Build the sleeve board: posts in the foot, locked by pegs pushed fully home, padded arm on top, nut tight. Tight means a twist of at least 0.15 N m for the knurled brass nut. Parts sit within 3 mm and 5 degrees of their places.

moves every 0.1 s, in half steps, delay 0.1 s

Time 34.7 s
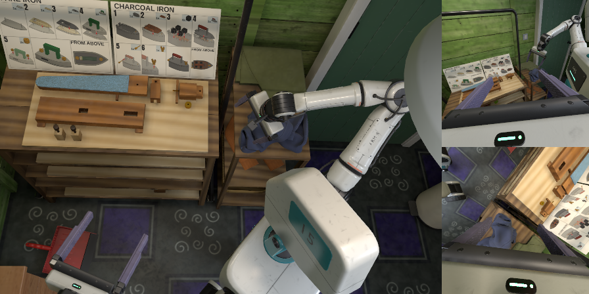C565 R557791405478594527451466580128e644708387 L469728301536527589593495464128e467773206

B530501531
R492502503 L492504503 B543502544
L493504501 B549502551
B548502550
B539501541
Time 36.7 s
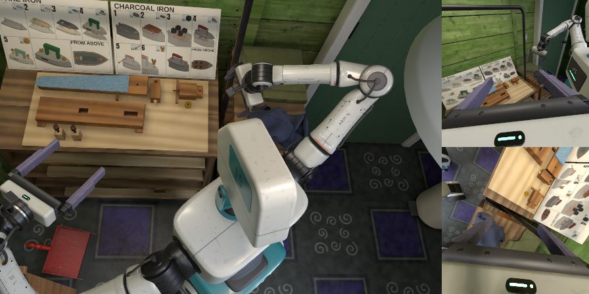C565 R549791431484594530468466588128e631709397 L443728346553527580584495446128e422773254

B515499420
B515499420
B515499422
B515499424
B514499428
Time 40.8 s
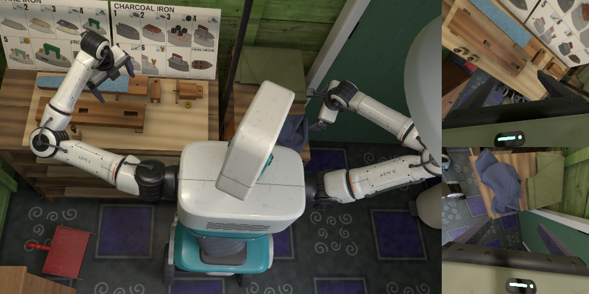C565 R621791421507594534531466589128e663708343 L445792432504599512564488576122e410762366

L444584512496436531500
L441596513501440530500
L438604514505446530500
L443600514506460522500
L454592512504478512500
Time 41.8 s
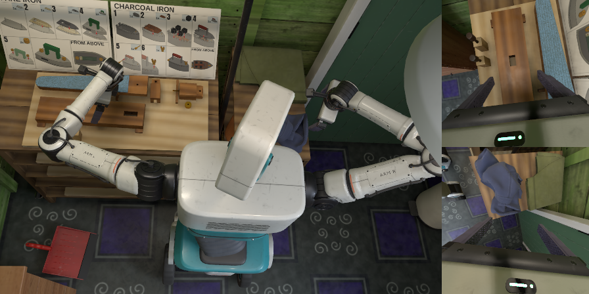C565 R621791421507594534531466589128e663708343 L420836437466594500501500600122e413771368

hold
L500500500
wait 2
L500504496
L500510494
L496522494
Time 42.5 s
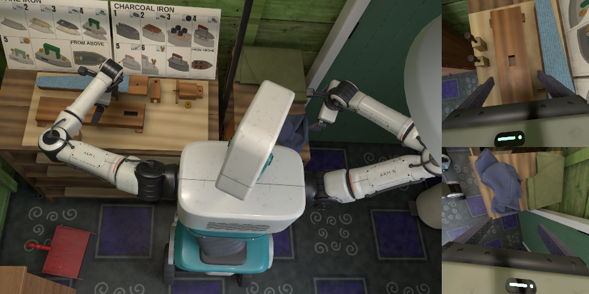C565 R621791421507594534531466589128e663708343 L420837437466594500501500600122e412772368

L493534497
L492538499
L492536499
L494526500
L496516500
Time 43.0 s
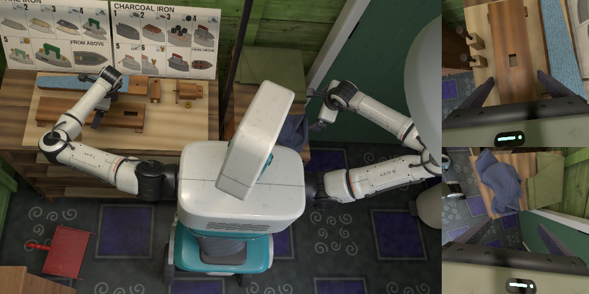C565 R621791421507594534531466589128e663708343 L418846436466594500501500600122e412773367

hold
L500502500
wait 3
L500500500500500500460
L500500500500500500460
L500500500500500500460
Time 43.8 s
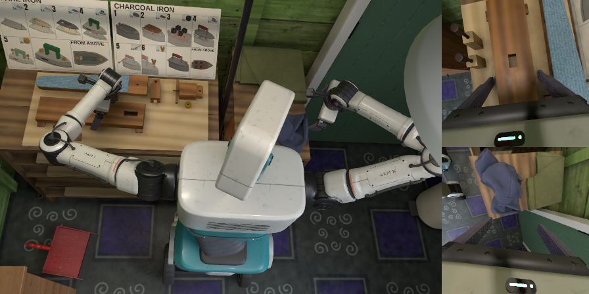C565 R621791421507594534531466589128e663708343 L418848436466594500501500600122e413774367

L500500500500500500460
L500500500500500500460
L500500500500500500490
L500496500500500500490
L500490500499500502490
L500476500
L500454500
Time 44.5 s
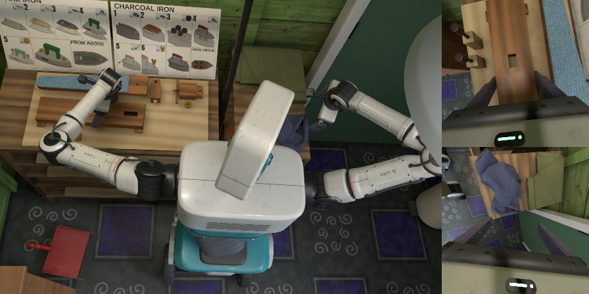C565 R620791421507594534531466589128e663708343 L418848436466594500501500600100e413774367

L502430501502506501500
L506408500501514503500
L509398499501528503500
L513398501501542503500
L516408502499550502500
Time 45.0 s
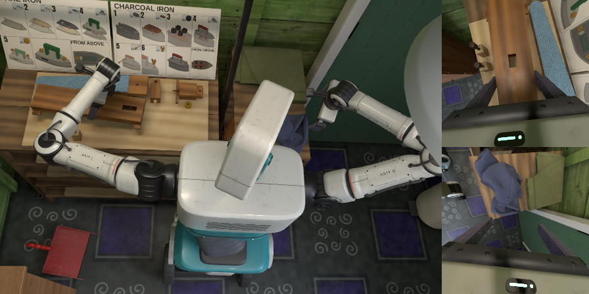C565 R620791421507594534531466589128e663708343 L419829436466594505514500599100e411768364

L519424501499554502500
L519438501500554500500
L519444501502554501500
L522452500501554503500
L522458498501554503500
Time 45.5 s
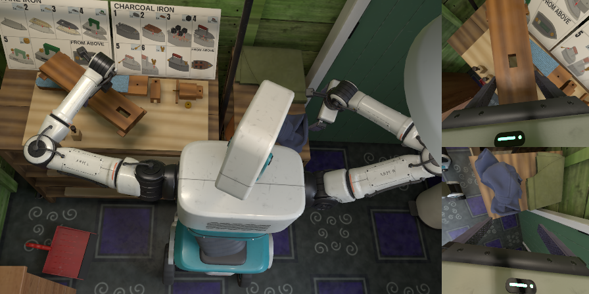C565 R620791421507594534531466589128e663708343 L424809437474594521562500578100e408762357

L522462500502554501500
L522466500502554501500
L522472498501554503500
L522474498501552503500
L523478496501552503500
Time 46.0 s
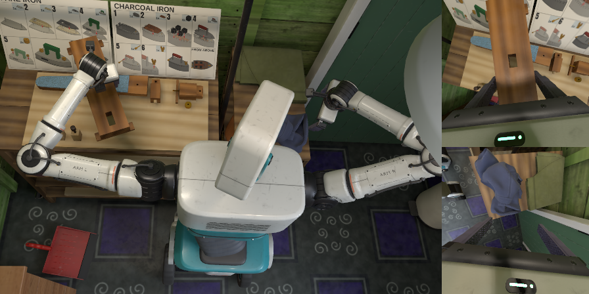C565 R620791421507594534531466589128e663708343 L430801436489594532594500534100e406758350

L523482496504552501500
L524484494504554501500
L524486494502554501500
L524490494500552500500
L524494494502552501500
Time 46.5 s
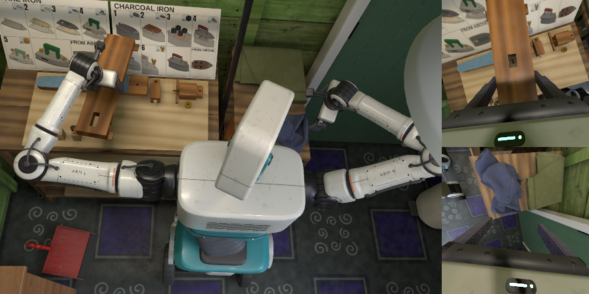C565 R620791421507594534531466589128e663708343 L436797435506594534598500481100e406756346

L526498493502554501500
L525500493502554501500
L525504493502554501500
L525508491502554501500
L526514489500554500500
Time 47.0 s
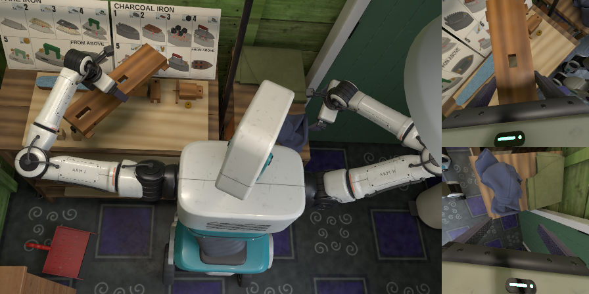C565 R621791421507594534531466589128e663708343 L443798434523594526574501433100e406757348

L523520490500554500500
L525530491501554498500
L526538489503554499500
L529554488502550501500e504512523
L530574489500546500500e506512524
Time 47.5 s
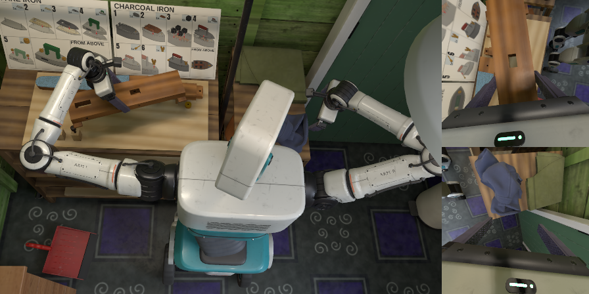C565 R620791421507594534531466589128e663708343 L450807431533594510529500404100e407761354

L527588492501534498500
L520596493501516498500
L514594493500504500500
L509586495
L505570498
